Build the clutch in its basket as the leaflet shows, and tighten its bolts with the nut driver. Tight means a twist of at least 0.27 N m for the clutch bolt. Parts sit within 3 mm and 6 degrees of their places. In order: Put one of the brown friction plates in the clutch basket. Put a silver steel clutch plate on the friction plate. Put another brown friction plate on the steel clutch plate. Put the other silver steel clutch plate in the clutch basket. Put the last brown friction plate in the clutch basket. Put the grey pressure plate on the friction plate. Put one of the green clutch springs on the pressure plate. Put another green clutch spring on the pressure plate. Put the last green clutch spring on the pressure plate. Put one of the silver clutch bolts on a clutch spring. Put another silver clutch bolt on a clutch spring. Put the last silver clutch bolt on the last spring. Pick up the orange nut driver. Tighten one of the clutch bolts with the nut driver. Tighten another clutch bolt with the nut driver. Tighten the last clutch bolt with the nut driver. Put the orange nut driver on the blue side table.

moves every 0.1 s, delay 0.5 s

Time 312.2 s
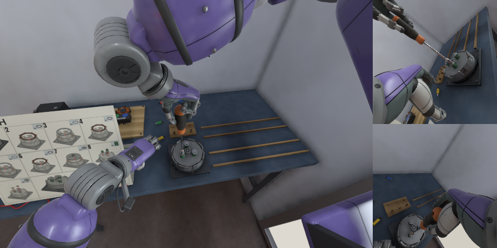C548 R497569318500600500567500575037t516520625i524573626m506572625r490542557e548491305 L467612311492591541442529424070t515496625i521411625m504411625r488410622e417600216

R501500500500446500500
R501499501500446500500
R500500501499450500500
R500500501499455501500e524515491
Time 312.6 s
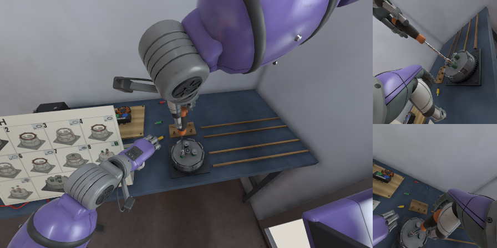C548 R497569317500600500493500600045t515517624i524577626m506577625r490541564e568493303 L467612311493591541442529424070t515496625i521411625m504411625r488410622e417600216

R500500501499459501500
R500500502500461501500e509520502
R499500502500460501500e504537510
R500500501500458500500e498543515
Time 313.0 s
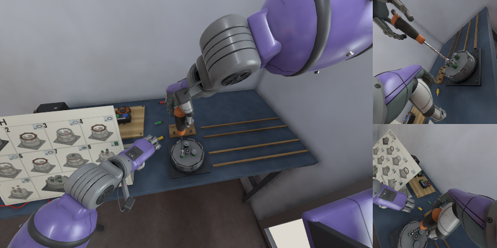C548 R497569317501600500426501567045t515517624i524577626m506577625r490541566e588502298 L467612311492591541442529424070t515496625i521411625m504411625r488410622e417600216

R501501501500453500500
R500500500500449500500
R499501499500445500500
R499500499500444500500e459508522
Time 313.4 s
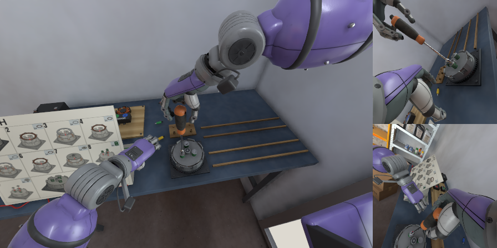C548 R497569317500600500401500517045t515517624i524577626m506577625r490541566e592510299 L467612311492591541442529424070t515496625i521411625m504411625r488410622e417600216

R500501500500443500500
R500500500500444500500e452502517
R499500500501443500500e449497514
R499500500501447499500e453493509
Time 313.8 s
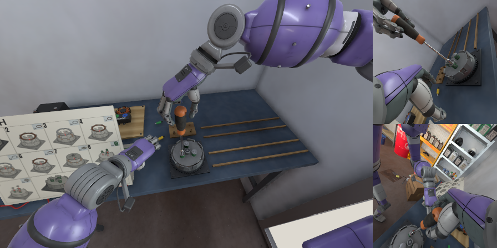C548 R497569318500600500414500450045t515517624i524577626m506577625r490541566e584522307 L467612311492591541442529424070t515496625i521411625m504411625r488410622e417600216

R500501500501463499500
hold
R501501501501497499500
hold
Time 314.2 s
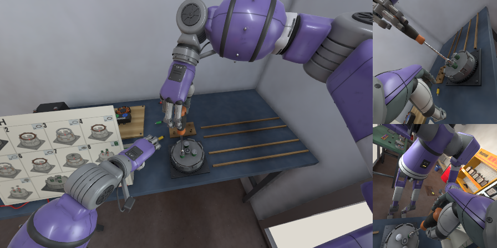C548 R497569317499600499476499403045t515517624i524577626m506577625r490541566e566523314 L467612311492591541442529424070t515496625i521411625m504411625r488410622e417600216

hold
hold
hold
R501499500500501500500t500505500i500494500m500495500
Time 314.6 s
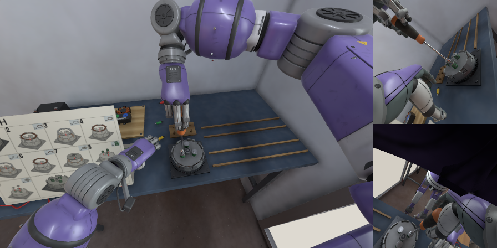C548 R497569318500600499508499400045t515517624i524577626m506577625r490541566e557522315 L467612311492591541442529424070t515496625i521411625m504411625r488410622e417600216

R501499499500502500500t500511500i500489500m500489500
R500499499500504500500t500506499i499497499m500497499
R500499500500505500500t502519495i498491498m500491497r500500498
R500500500500509500500t503532489i498485496m499485494r500500497
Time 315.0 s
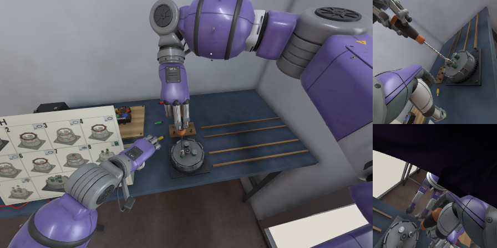C548 R497569318500600500508500400045t515517624i524577626m506577625r490541566e557522315 L467612311492591541442529424070t515496625i521411625m504411625r488410622e417600216

R500500500500515500500t502528490
R500500500500532500500t502527490i498485496r500500497e527497495
R501500500500548500500t503528489m500485494r500500497
R501500500500557500500t503530488i498484495m500484494e551495484
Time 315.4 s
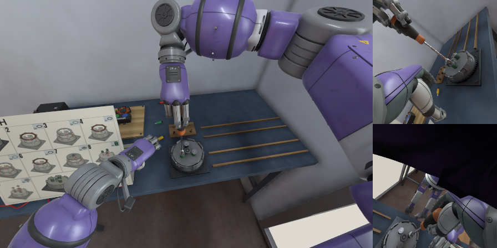C548 R497569317500600500504500400028t515526624i523569625m506570625r490541565e558522315 L467612311492591541442529424070t515496625i521411625m504411625r488410622e417600216

R501500500500558501500t503532487i498483494m500483493r500501497
R500500501500559501500t504533486i498482494m500482493
R500500500500558500500t503530488i498484495m500484494r500501497e539487477
R500499500500553500500t503527490i498486496m501486495e530479478
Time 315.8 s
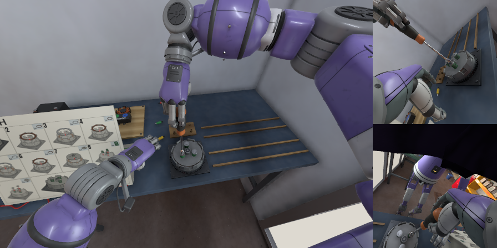C548 R497568317501600500462500408025t515528623i523567625m505569624r490541561e569521313 L467612311492591541442529424070t515496625i521411625m504411625r488410622e417600216

R500499499500549501500t502525491i498488496m501487495r500501498e520473480
R500500500501545501500t502522492i498489497m500488496
R500500499501543500500t502521493i498490497m500489496r500501499
R500500499500542500500t502520494m500490497e499488497
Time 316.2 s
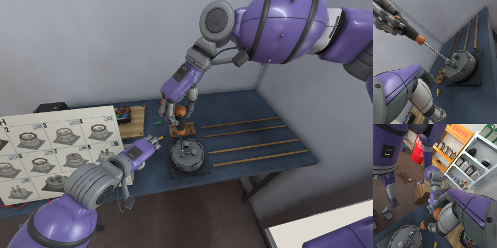C548 R497569317501600500406501465024t515528624i524566625m505568624r490542558e587518304 L467612311492591541442529424070t515496625i521411625m504411625r488410622e417600216

R500500500499544500500
R500500501500547501500
R499499501500551500500t502522492m500489496
R499499500500553500500t503525492i498489497m500488496
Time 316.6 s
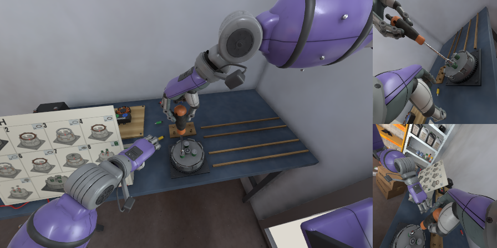C548 R497569317501600500404501530025t515528624i524567625m506569625r490543556e592508298 L467612311492591541442529424070t515496625i521411625m504411625r488410622e417600216

R499500500500558500500t503527490i498487496m499486495
R499500501501560500500t503529489i498486496e436481515
R499499501500559499500
R500499500500560499500t503527490e440488506
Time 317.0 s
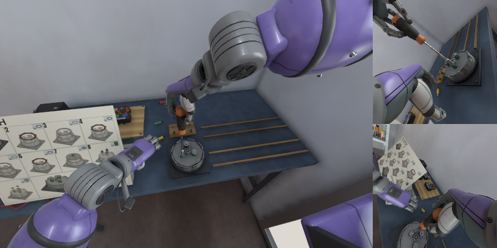C548 R497568317500600499442501581025t515527624i524567625m506568625r490543555e586504301 L467612311492591541442529424070t515496625i521411625m504411625r488410622e417600216

R500500499499559499500t503526491i498487496e446490501
R500500499499559499500t503524491i498488496m500487495e450483493
R500500499500554499500t503523493m500488496e458480488
R500500500500540499500t502522493i498489497m500489496
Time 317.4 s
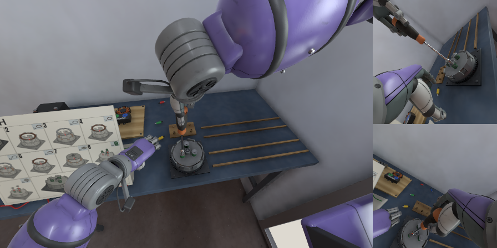C548 R497568318499600500520500598025t515528624i524567625m505568625r490543555e563497307 L467612311492591541442529424070t515496625i521411625m504411625r488410622e417600216

R499501500500524500500e484498497
R500501500500510500500t502521493i499490497
Rt502522493i499489497
Rt502523492i499488496m500488495
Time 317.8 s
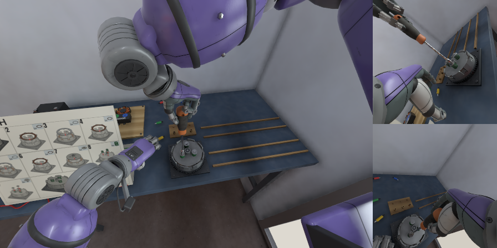C548 R497569317500600500585500553025t515528624i524567625m505568625r490543555e543491305 L467612311492591541442529424070t515496625i521411625m504411625r488410622e417600216

R500501500t503525491m500487495
Ri498488496
Rt502523492i498489497m500488496
R500501500500499500500t501511498i499495499m500495499
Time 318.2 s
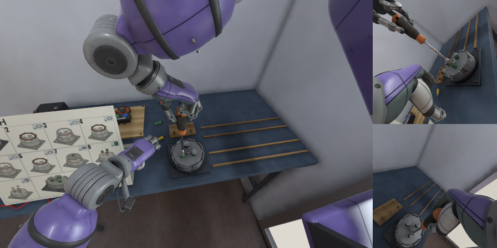C548 R497569317500600500594500533025t515528624i524567625m505568625r490543555e539490304 L467612311492591541442529424070t515496625i521411625m504411625r488410622e417600216

R500501500500498500500t500499500i501500500m500501500
R500501500500496500500t500499500i500501500
R500501500500492500500t500499500i500502500m500502500
R500500500500478500500t500499500i500502500m500502500
R500500500500461500500t500497500i500504500m500504500
R500500500500450500500t500492500i500507500m500507500r500498504e530493497
R501500500500445500500m501505500r500499505
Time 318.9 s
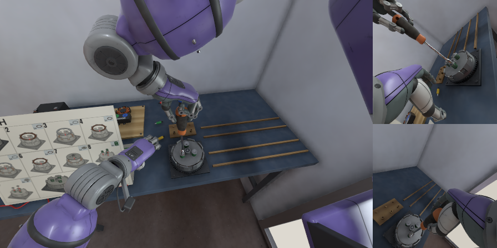C548 R497569317500600500594500535028t515526624i525568625m505569625r490543555e540490304 L467612311492591541442529424070t515496625i521411625m504411625r488410622e417600216

R501500500500445500500m501502500r500500506
R500499500500446500500i499501500r500499506e552505496
R500500500500447500500
R500500500500445500500r500499503e559516491
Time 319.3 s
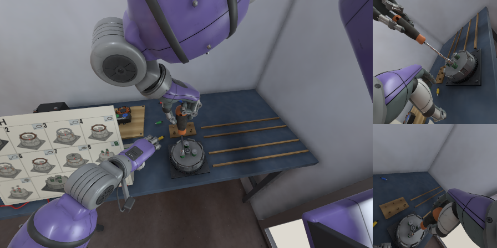C548 R497569317500600500573500568034t515523624i524571625m505573625r490543556e547489304 L467612311492591541442529424070t515496625i521411625m504411625r488410622e417600216

R501500500499445500500
R501500500499445501500e551521486
R501500501500450501500
R500500501500455501500
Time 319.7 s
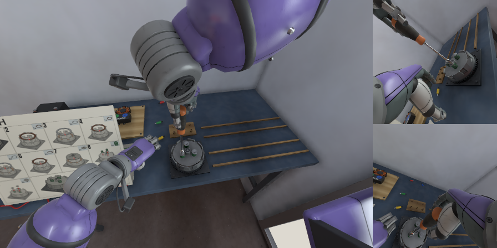C548 R497569317500600500504500600044t515517624i524576625m506577625r490541564e567491302 L467612311492591541442529424070t515496625i521411625m504411625r488410622e417600216

R500501501500459500500e517519498
R499500502500461501500e512530505
R500499502500461501500e507541510
R501500501500459500500e500543514 Le498499501
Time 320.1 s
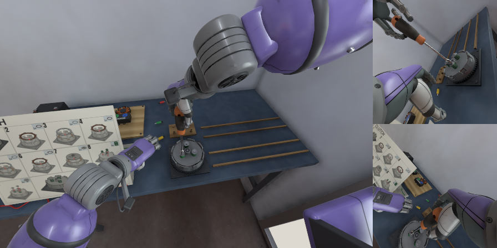C548 R497569317501600500433501574044t515517624i523576625m506576625r490541565e587499297 L467612311492591541442529424070t515496625i521411625m504411625r488410622e417600216

R501501500500453499500
R499500500500448500500
R499502500500445500500
R499500500500444500500
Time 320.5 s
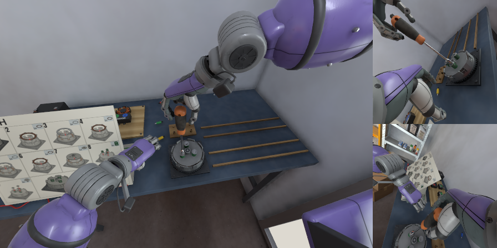C548 R497569317500600500403500525044t515517624i523576625m506576625r490541565e593510298 L467612311492591541442529424070t515496625i521411625m504411625r488410622e417600216

R500499500500445500500e456506520
R499500499500451500500
R499500500500470500500
R500501500
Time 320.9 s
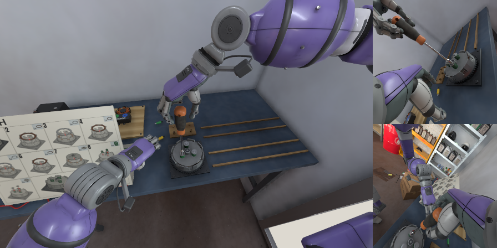C548 R497569317500600500409500459044t515517624i523576625m506576625r490541565e585521306 L467612311492591541442529424070t515496625i521411625m504411625r488410622e416600216

hold
hold
Rt500504500i500497500m500497500
R501499500t500509500i500491500m500491500
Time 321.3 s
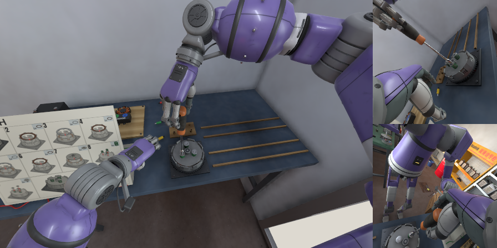C548 R497569317499600499457499409044t515517624i523576625m506576625r490541565e570524313 L467612311492591541442529424070t515496625i521411625m504411625r488410622e416600216

Rt500511500i500489500m500489500
Rt500510500i500490500m500490500
Rt501508498i500497499m500497498
Rt502523492i499492497m499490495r500500498
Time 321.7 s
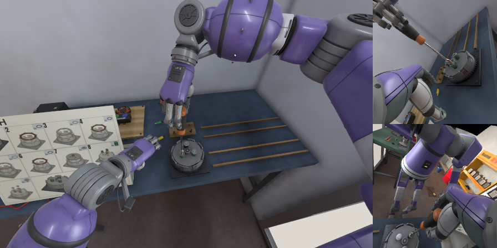C548 R497569317500600499461499408044t515517624i523576625m506576625r490541565e569524313 L467612311492591541442529424070t515496625i521411625m504411625r488410622e416600216

Rt504537484i498485494m499483492r500500497
Rt504536483i498483494m499481492
Rt503537483i497480493m499478491r500500497
Rr500500497
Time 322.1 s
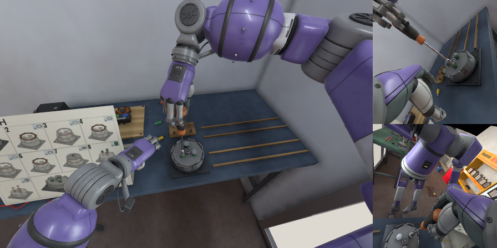C548 R497569317500600499461499408025t515526625i524565625m506567626r490541565e570524313 L467612311492591541442529424070t515496625i521411625m504411625r488410622e416599216

hold
Rt503538482r500501497
R500500500501503500500
R500500500501521500500t503537483i498481493m501480491r500501497e518496494
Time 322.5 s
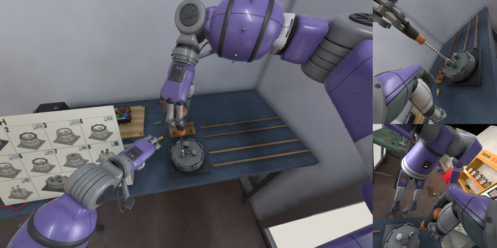C548 R497569317500600499461499408022t516530623i524565625m506568625r490541563e570524313 L467612311492591541442529424070t515496625i521411625m504411625r488410622e416599216

R500500501500541500500
R501500500500552500500t502536483i499482493r500501498e544494481
R501500500500553500500
R500500500500554501500t502535484i498483494m500481492e536487478
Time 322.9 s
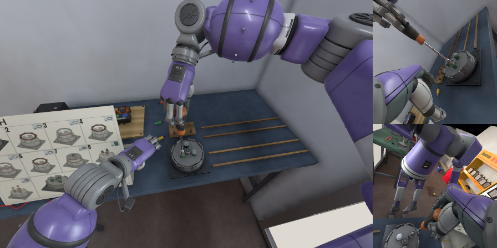C548 R497569317500600500460499408021t516529624i523565625m504566625r490541559e570524313 L467612311492591541442529424070t515496625i521411625m504411625r488410622e416600216

R500500500500554501500t502535485i497485495
R500500499500550501500t502534485m499482492
R500500499500545501500t502533486
R500500500500544501500t502532487i498486496m498483493e504482492
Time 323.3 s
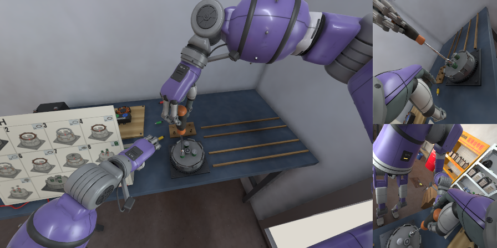C548 R497569317501600500418501443022t516529624i524564624m506567625r490543556e584521306 L467612311492591541442529424070t515496625i521411625m504411625r488410622e416599216

R500500500500544500500t503531488e497486499
R500500500500546500500t503530488i498487496e487495507
R499500500500549500500t503530488m499484493
R500500500500549500500t502528489i498488496
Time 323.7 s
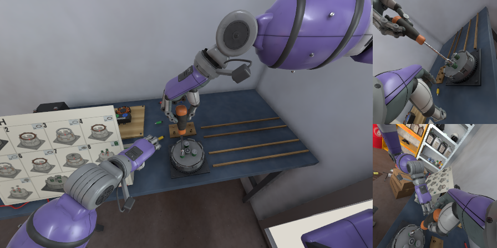C548 R497569317500600500401500512022t515529624i524564625m507567625r490543556e593515299 L467612311492591541442529424070t515496625i521411625m504411625r488410622e416599216

R499500501500538500500
R499500501500524500500i498489496
R500500500500511500500t503528489e489492503
hold
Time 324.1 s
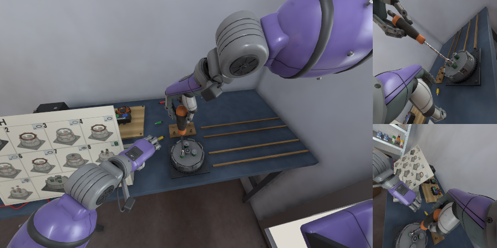C548 R497568317500600500427500569022t515528624i524564625m507567625r490543556e589511301 L467612311492591541442529424070t515496625i521411625m504411625r488410622e416600216

Rt503530488i498487496m499483493
R500500500t504531487i497487495
R500500500500505500500t504532487i497486495m499482492
R500500500500522500500
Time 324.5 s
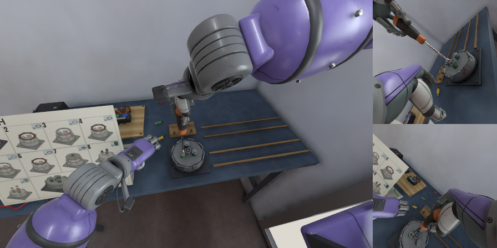C548 R497568317500600500467500594022t514528624i524564625m507567625r490543556e580507305 L467612311492591541442529424070t515496625i521411625m504411625r488410622e416599216

R500500500499539499500
R499500500500547499500t504533486e450489512
R499500500500544499500
R500500500501528500500
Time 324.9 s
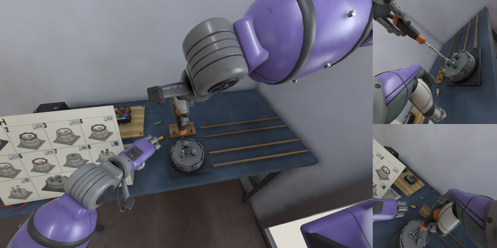C548 R497569317500600500468500595022t515528624i523564625m507567625r490543556e579507305 L467612311492591541442529424070t515496625i521411625m504411625r488410622e416600216

R501500500500511500500
Rt508532486m498480491
hold
Rt507524492i499490497m498485495
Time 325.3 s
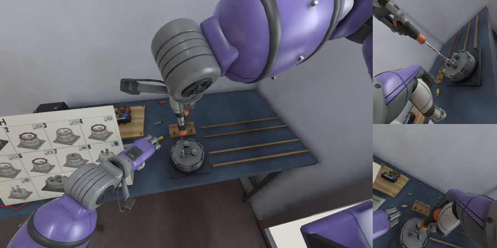C548 R497569317500600500520500598022t513529624i523564625m507567625r490543556e562503310 L467612311492591541442529424070t515496625i521411625m504411625r488410622e416599216

R500500500500499500500t501507499i500497500m500496499
R500500500500498500500t499500500i500501500m501501500
R500500500500495500500t499499500i499502500m501501500
R500500500500488500500t500499500i499502500m500502500
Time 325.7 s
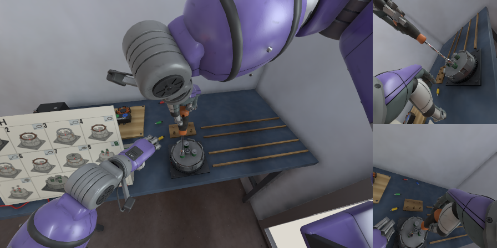C548 R497569317500600500536500593022t512529624i523563625m507568625r490543556e559504310 L467612311492591541442529424070t515496625i521411625m504411625r488410622e416600216

R500500500500470500500t500498500i500502500m500502500e530501494
R501500500499452500500t501493500i500506500m500506500r500499502
R501500500500442500500t502491500i500510500m499507500r500499505
R501500500500443500500t503493500i500508500m499504499r500497506e557520482
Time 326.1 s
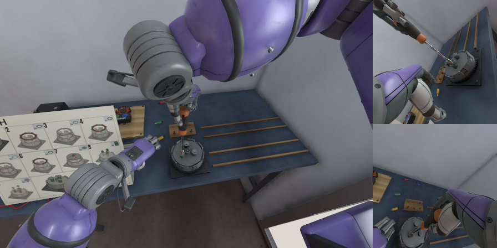C548 R497569317500600500533500594025t511527624i524564625m508569626r490543556e560504310 L467612311492591541442529424070t515496625i521411625m504411625r488410622e416600216

R500500500500445501500t503497500r500498506
R500500500500448501500r500499505e537511481
R500500500500452501500
R500499501500455501500
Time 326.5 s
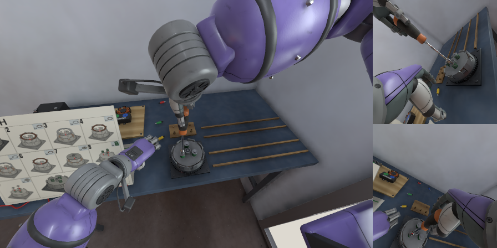C548 R497569318500600499485501599035t511522624i523569625m508574626r490542557e577507307 L467612311493591541442529424070t515496625i521411625m504411625r488410622e416599216

R500500501500457501500r500500501
R500500501500455501500
R500500501500454501500
R500500501500451500500
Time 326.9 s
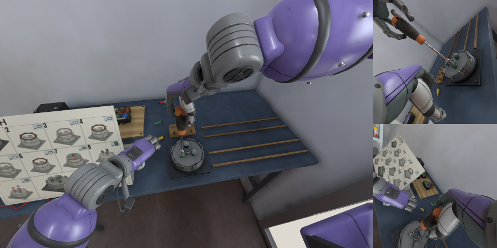C548 R497569317501600500421501561044t514517624i523576625m507576625r490540564e592512300 L467612311492591541442529424070t515496625i521411625m504411625r488410622e416599216

R499500500500446500500
R499500499500442500500
R499500499500442500500
R500500500500441500500e450504520
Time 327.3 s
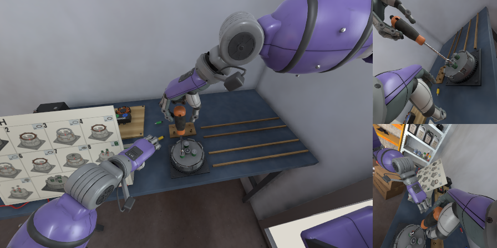C548 R497569317500600500400500502044t515517624i523576625m507576625r490540566e592518301 L467612311492591541442529424070t515496625i521411625m504411625r488410622e416599216

R500501500500441499500
R500500500501454499500
R500500500501476499500
R501500500
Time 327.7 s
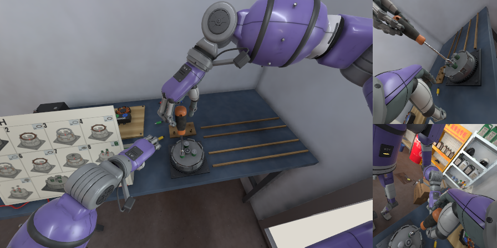C548 R497569317500600500426500432044t515517624i523576625m507576625r490540566e578525310 L467612311492591541442529424070t515496625i521411625m504411625r488410622e416600216

hold
hold
hold
R500500500500500500500
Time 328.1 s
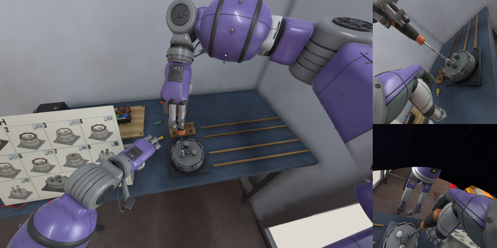C548 R497569317499600499488499401044t515517624i523576625m507577625r490540566e563525315 L467612311492591541442529424070t515496625i521411625m504411625r488410622e417599216

R500500500
hold
hold
hold
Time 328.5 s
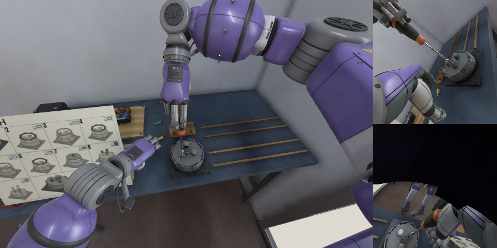C548 R497569317500600500490500400044t515517624i523576625m507577625r490540566e562525315 L467612311492591541442529424070t515496625i521411625m504411625r488410622e416599216

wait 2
Rt500503500i500498500m500498500
Rt500508500i500492500m500492500
Rt500512500i500489500m500489500
Rt500511500i500490500m500489500
Rt501504500i500499500m499498500
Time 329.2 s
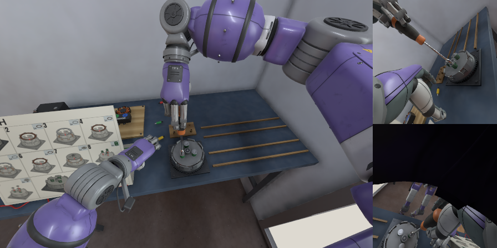C548 R497569317500600500490500400044t515517624i523576625m507576625r490540566e562525315 L467612311492591541442529424070t515496625i521411625m504411625r488410622e416599216

Rt502518494i499494498m499493497r500501498
R500500500t504534486i498486495m499486493r500500497
Rt504538482i498481493m499481491
Rt504535483r500500497
Rt504538482i497478492m499478490r500500497
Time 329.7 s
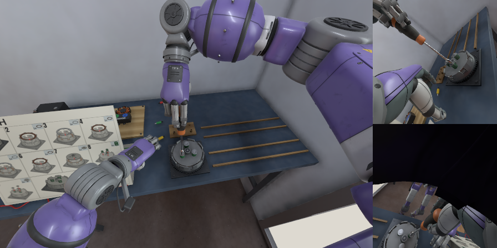C548 R497569317500600500490500400025t515526625i523565625m507567626r490540566e562525315 L467612311492591541442529424070t515496625i521411625m504411625r488410622e416599216

Rt504537482
Rr500501497
Ri498480493m501479491
Rt504536483m501480491r500501497
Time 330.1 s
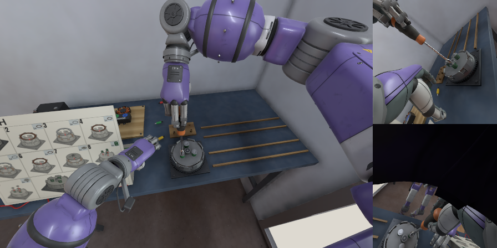C548 R497569317500600500490500400022t515530624i523566625m506567625r490540563e562525315 L467612311492591541442529424070t515496625i521411625m504411625r488410622e416600216

Rt504535484i499481493r500501498
Rt504534485i499482493m500481491r500501498
Rt503532486i499482494m500482492r500501499
Ri498483494r500501499
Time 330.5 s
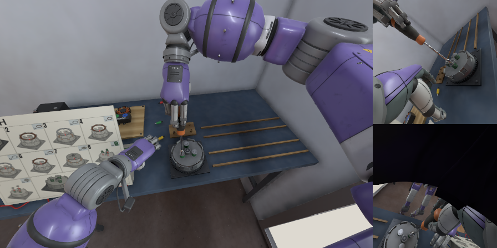C548 R497569317500600500491500400021t515530624i522565625m504567625r490541559e562525315 L467612311492591541442529424070t515496625i521411625m504411625r488410622e416599216

Rt503531487i498484494
R500500500500503500500t503530488i497485495m500483493
R500500500500521500500e517496496
R500500500500540500500
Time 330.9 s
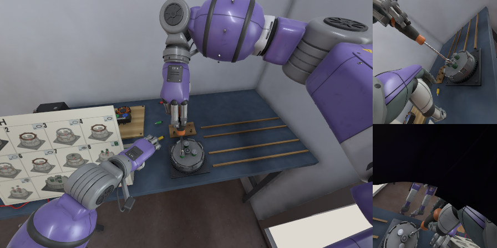C548 R497569317500600500490500400022t515529624i524565625m506567625r490542556e562525315 L467612311492591541442529424070t515496625i521411625m504411625r488410622e416599216

R501500500500551500500
R501500500500550500500t508529489i498488496e544497484
R500499500500539501500t511528489
R499500500500526501500t514527490i499491497m497482493
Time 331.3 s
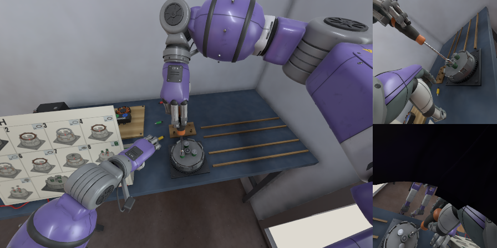C548 R497569317500600500486500401022t515529624i524565625m507567625r490543556e565525314 L467612311492591541442529424070t515496625i521411625m504411625r488410622e416599216

R499500501500513501500m497483493
Rt516526491i499492497
hold
Rt517526491
